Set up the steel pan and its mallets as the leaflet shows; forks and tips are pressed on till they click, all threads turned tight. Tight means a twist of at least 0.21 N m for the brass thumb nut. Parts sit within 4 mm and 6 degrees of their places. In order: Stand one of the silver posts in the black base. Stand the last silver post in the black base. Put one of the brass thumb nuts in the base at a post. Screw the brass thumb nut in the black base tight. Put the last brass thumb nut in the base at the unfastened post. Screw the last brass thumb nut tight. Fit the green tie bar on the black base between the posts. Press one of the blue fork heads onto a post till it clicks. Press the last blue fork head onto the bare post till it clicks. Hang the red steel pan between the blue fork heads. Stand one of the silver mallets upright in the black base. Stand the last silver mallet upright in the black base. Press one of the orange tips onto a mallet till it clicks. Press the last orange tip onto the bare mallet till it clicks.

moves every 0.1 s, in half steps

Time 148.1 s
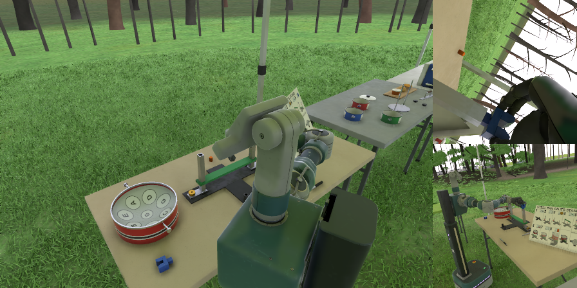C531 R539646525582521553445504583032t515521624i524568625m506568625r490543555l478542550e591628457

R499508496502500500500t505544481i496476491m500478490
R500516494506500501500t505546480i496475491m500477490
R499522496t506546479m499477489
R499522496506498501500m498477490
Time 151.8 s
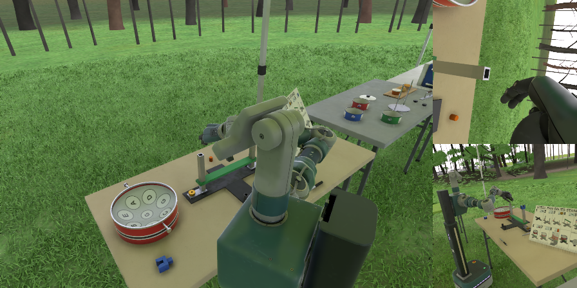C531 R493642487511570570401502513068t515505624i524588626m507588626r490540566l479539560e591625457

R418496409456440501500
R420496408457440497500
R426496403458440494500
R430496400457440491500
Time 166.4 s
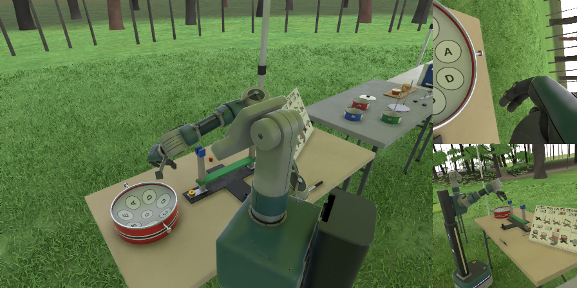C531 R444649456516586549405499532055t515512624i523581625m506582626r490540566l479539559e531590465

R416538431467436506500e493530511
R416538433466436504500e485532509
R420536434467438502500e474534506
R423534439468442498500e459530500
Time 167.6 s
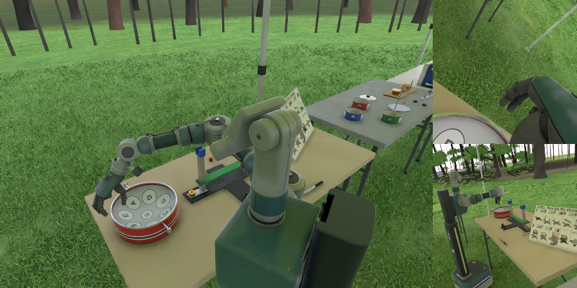C531 R402670424500600501424501435055t515512624i523581625m506582626r490540566l479539559e499614459

R487530486497488497500
hold
hold
hold
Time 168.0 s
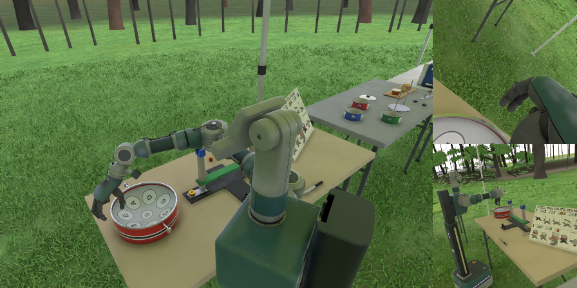C531 R401673423501600500426501433055t515512624i523581625m506582626r490540566l479539559e496617458

hold
hold
R500518494500502502500t500505500i500495500m500495500e500506500
R498536491e497510497
R498546491500502502500t500505500i500495500m500495500e496520499
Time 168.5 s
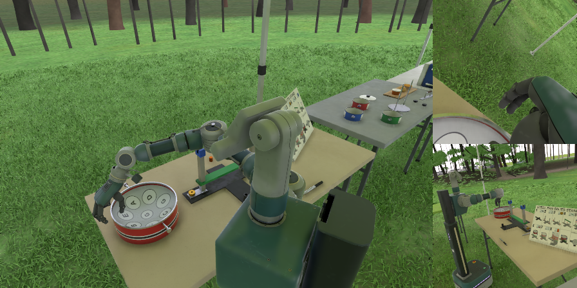C531 R400678422500600500426500433047t515516624i523577625m506577626r490540566l479539559e496618457

R500540494t500504500i500495500m500494500
R501528496t500504500i500495500m500495500
R502522499t500504500i500495500m500494500
R500508498t500504500i500495500m500494500
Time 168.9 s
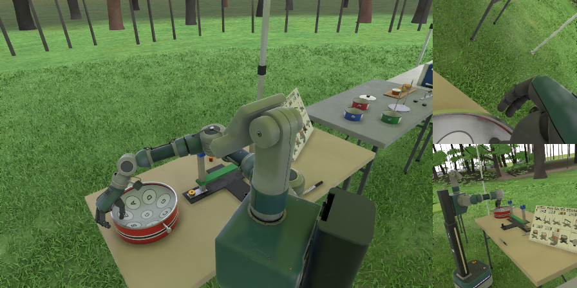C531 R400684422500600500425499434036t515520624i523571625m506571626r490540566l479539559e495622457

Rt500504500i500495500m500494500
Rt500504500i500495500m500494500
Rt500505500i500495500m500494500
Rt500505500i500495500m500494500
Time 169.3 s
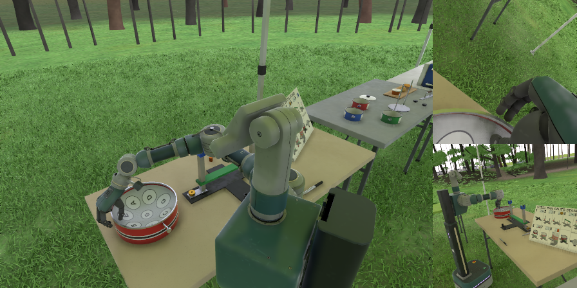C531 R400684422500600500425499434024t515525625i523565626m506563626r490540566l479539559e495622457

Rt500505500i500495500m500494500
Rt500505500i500494500m500494500
Rt500505500i500494500m500494500
Rt500505500i500494500m500494500
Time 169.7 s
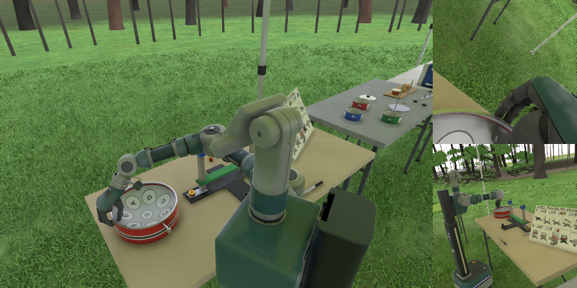C531 R400684422500600500425499434011t515531625i524558626m506556626r490540566l479539559e495622457

Rt500505500i500494500m500494500
Rt500505500i500494500
Rt500506500i500494500m500499500
Rt500506500m500499499
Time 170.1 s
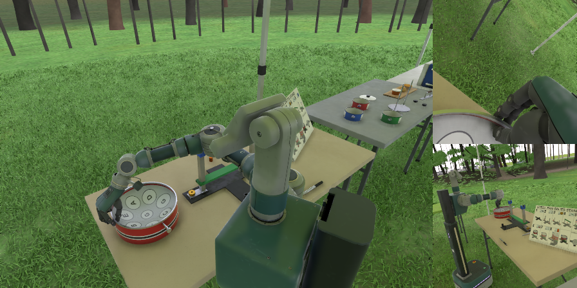C531 R400684422499600500425499434002t515536625i524553626m506553626r490540566l479539559e495622457

Rt500502499m500497498
Rt502518492i497490495m499489494r500500499l500501499
Rt504534482i495481491m498481489r500500497l501501498
Rt507544472i493476486m497476484l501501497
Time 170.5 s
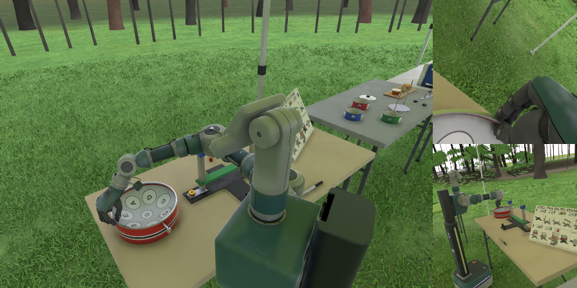C531 R400684422500600500425499434000t515539624i522551626m506551625r490540564l479540558e495622457

Rm498477485r500500497
Rr500500497l500500498
Rl500500498
Rr500500497l500500498
R502496499
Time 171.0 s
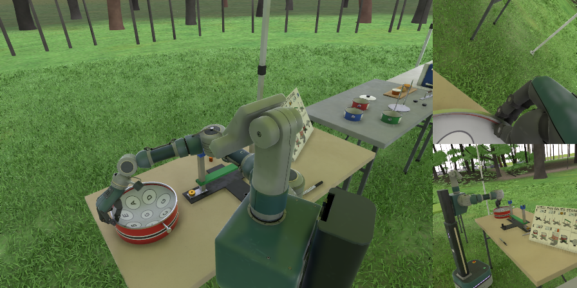C531 R400684422499600499425499434000t515539624i524551625m506551625r490540560l479540554e495622457

Rr500500497l500501498
hold
R500496498
Rr499501498l500501498
R502490499500500502500
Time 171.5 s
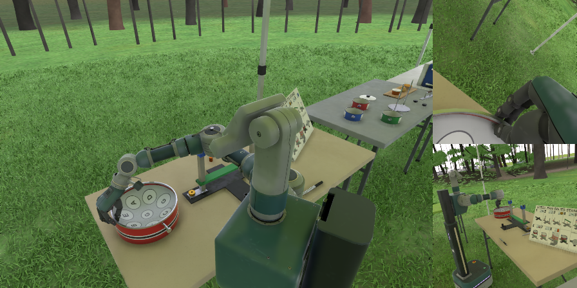C531 R400684422499600499425499434000t515539624i524551625m506551625r490540558l479541552e495622457

R506480501497502503500
R511464507494502507500t506542473r500502499
R518448511491500510500
R523436516488500514500
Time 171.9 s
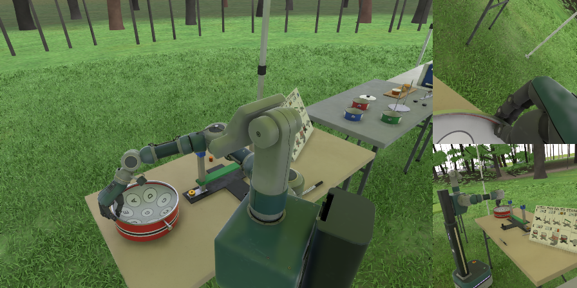C531 R402678424494600495425493434000t515539624i524551625m506551625r490542556l478542551e500622461

R528432521488500515500
R531432524486500515500
R534434529486500515500
R537436532486500515500
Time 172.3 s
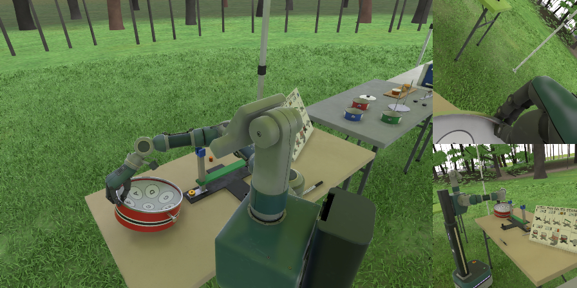C531 R408664429483597486427477436000t515539624i524551625m506551625r490543556l478542551e512622466

R541438533486500515500
R545442536483500516500
R548446539483500516500
R549450541486500515500i494478488m498479486
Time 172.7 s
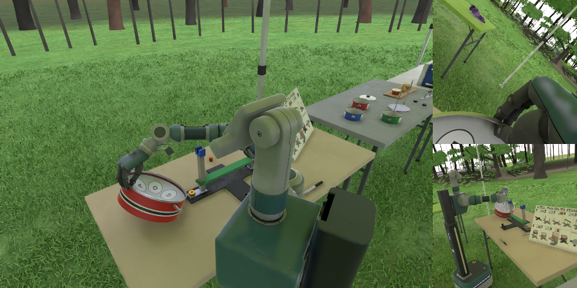C531 R416652437470592475431461439000t515538624i523550625m506550625r490543556l478542551e526625470

R547456541486500515500e555508510
R547460541486500515500
R551464542486500513500
R551466542486498513500
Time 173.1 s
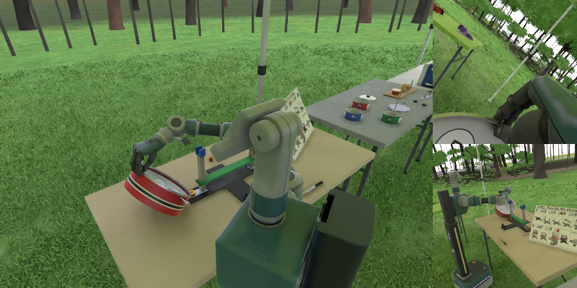C531 R426644445460585466436447444000t515537624i523550625m506550625r490543556l478542551e539627472

R548474539489498512500
R538462530492502508500
R526436519497504503500e520480501
R515406508500508500500e508466502
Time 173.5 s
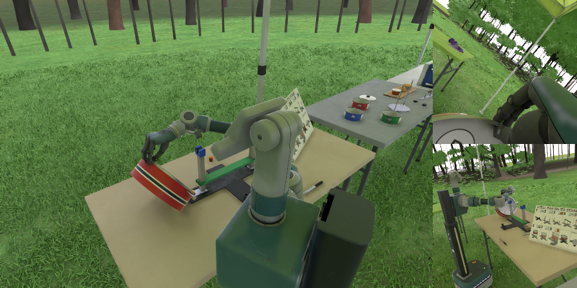C531 R434636453453579460440438449000t515536624i523549625m506550625r490543556l478542551e547628472

R510390502503512497500e501458502
R508388500505514497500e500458500
R504390499505516497500e498460500
R504392499503516497500e494460499
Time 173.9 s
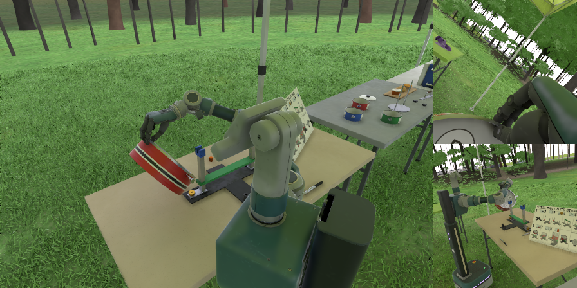C531 R436615453450579465435439454000t515536624i523549625m506550625r490543556l478542551e548620472

R502392499502518499500t507546471i495480489m498480487e497456497
R504392499502518499500e493454496
R506392500502520499500e495456495
R511392505502522499500e496452493
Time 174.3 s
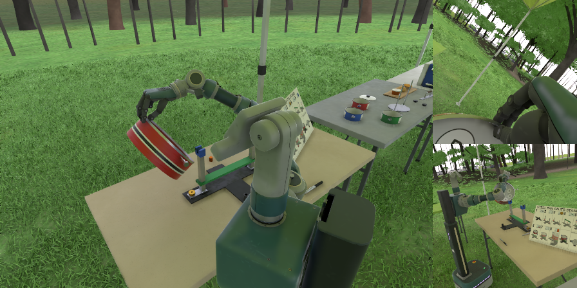C531 R436593454446579472430439463000t515536624i523549625m506550625r490543556l478542551e547611471

R516394508503524497500e498452491
R521396514503526497500e501454490
R528398519502528499500e505456489
R538410530502530499500e513462489
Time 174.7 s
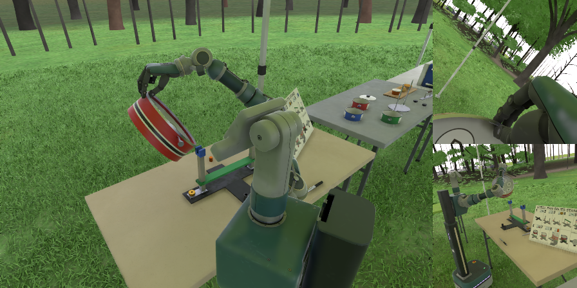C531 R440573458442579482424439476000t515536624i523549625m506550625r490543556l478542551e547602469

R548424539502534499500e525470490
R558448550501536496500e537484491
R568468558501536496500e549498492
R571486561501534496500
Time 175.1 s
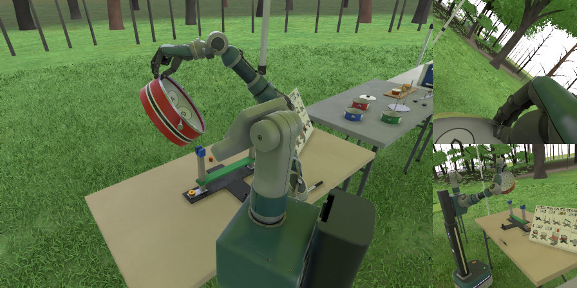C531 R451562469439579497421439496000t515536624i523549625m506550625r490543556l478542551e555598467

R573492564503534497500
R571494563503536497500
R571492563500536498500
R571492561500536498500
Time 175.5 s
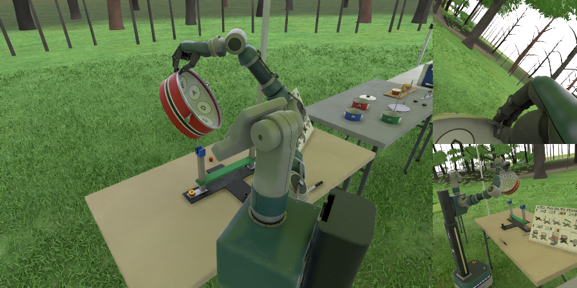C531 R466562484440579513423439516000t515536624i523549625m506550625r490543556l478542551e565602466

R573494562501534496500
R573492564501534496500
R571492563501536496500
R569496563501536496500e527510492
